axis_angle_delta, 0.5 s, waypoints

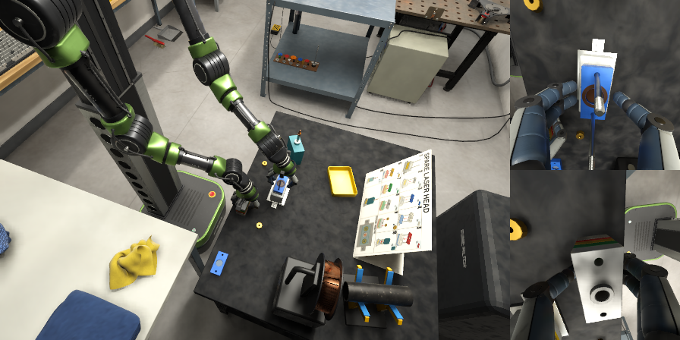R 481 -126 23, -10 0 -99, -99 2 10, 33, tips 0 -24 144, 12 26 146, -12 26 146. L 601 -6 88, 0 0 -100, 100 -1 0, 52, tips 0 36 146, 12 -34 146, -12 -34 147. Base. Camera 660 -607 1054, -16 54 -83, 94 33 4

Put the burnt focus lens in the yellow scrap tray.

right position: 0.0 0.1 -0.5; rotation: -0.20 -0.48 0.86 0.4; gripper: 1.9; thumb: 0.0 3.2 -1.6; index: 0.0 -2.9 -1.1; middle: 0.0 -2.8 -1.1
left position: 0.0 0.0 0.0; gripper: 5.0; thumb: 0.0 -0.2 0.0; index: 0.0 0.2 0.1; middle: 0.0 0.2 0.0
base: 0.0 0.0 0.0
